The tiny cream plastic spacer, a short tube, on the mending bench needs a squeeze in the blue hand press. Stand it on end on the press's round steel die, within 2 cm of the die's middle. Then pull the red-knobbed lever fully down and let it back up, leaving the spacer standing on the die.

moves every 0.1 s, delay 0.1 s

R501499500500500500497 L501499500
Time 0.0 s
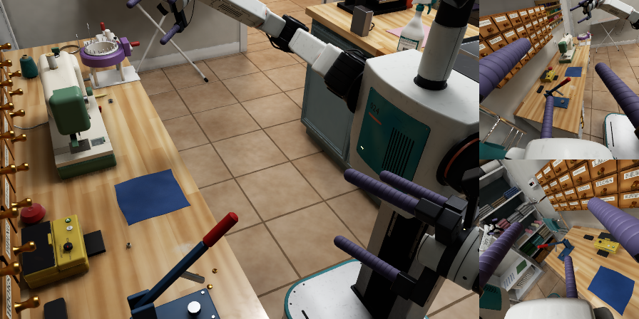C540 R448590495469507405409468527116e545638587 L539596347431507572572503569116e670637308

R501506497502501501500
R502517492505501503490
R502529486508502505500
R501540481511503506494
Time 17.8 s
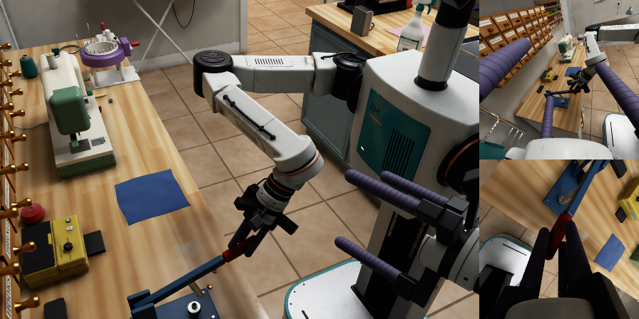C540 R500682393454586480421450465032e484627493 L540596347431507572572502569116e670638308

R483462493503500491500
R483466492502500493500
R484473493502500495500
R488480495501500496500
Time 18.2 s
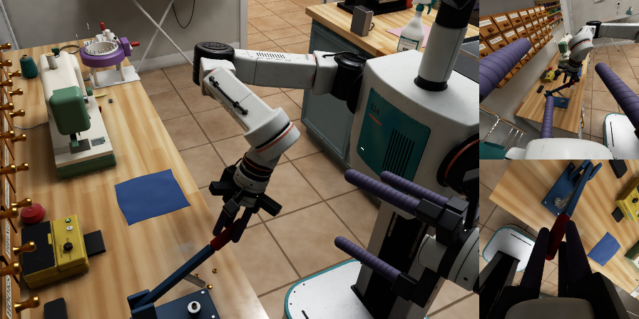C540 R492667390466593485415463462032e485620493 L539596347431507572572502569116e670638308

R492487497
R496493499499500499500
hold
R500498501
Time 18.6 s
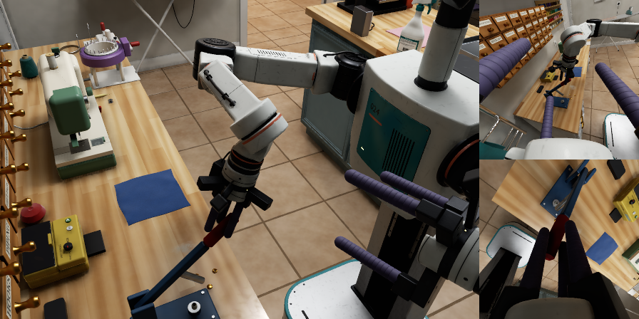C540 R489663389469594486414466462032e485617492 L540596347431507572572502569116e670638308

hold
R500499501499500500516
hold
hold
hold
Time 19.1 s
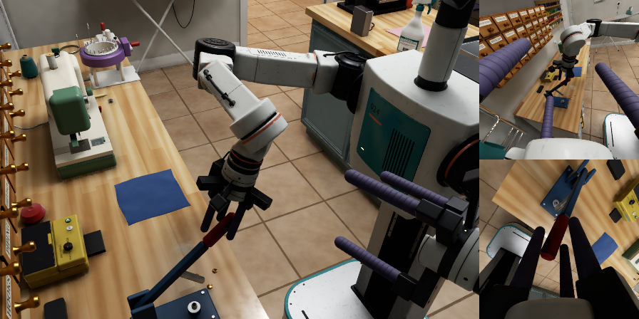C540 R489663389469594486414466462048e485617492 L539596347431507572572502569116e670638308

R501498501500500500540
R504495503500500500540
R508491505500500500540
R513485507500500500529
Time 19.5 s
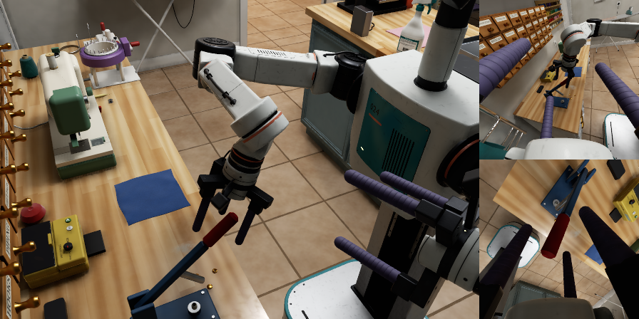C540 R490661389469594486414466462088e485616492 L539596347431507572572502569116e670638308

R519479510
R524473512e502488501
R527470513
R526472513
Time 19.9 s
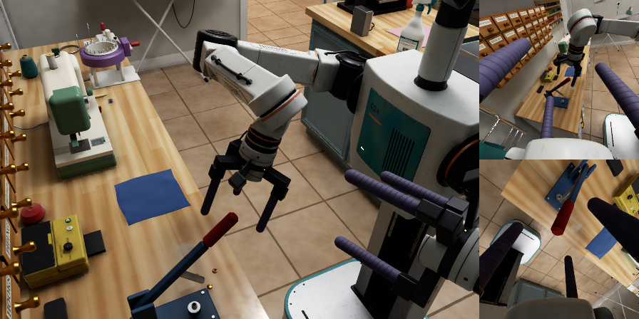C540 R501650394469594486414465462116e487609493 L539596347431507572572502569116e670638308

R523475512
R517481509
R511488506
R506494504
